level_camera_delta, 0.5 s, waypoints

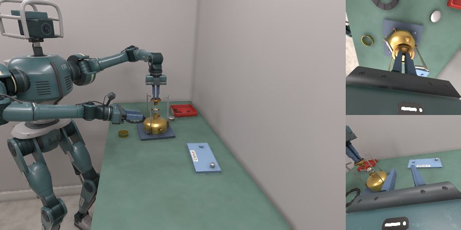R -140 388 916, 90 21 38, 38 0 -92, 40. L -81 384 1181, 0 100 0, 99 0 17, 8. Base. Camera 590, 1 38 92, 100 -4 0

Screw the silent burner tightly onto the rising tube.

R500500500 L499507476500500500492 B500500500
